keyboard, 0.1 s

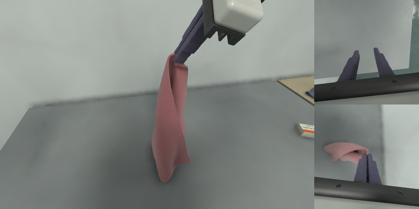R 51 132 322, -30 82 49, 6 -50 87, 3. L -432 385 175, 0 100 0, 19 0 -98, 40. Base. Head -17 40. Camera 739, 0 64 76, 100 0 0

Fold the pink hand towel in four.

R> x2
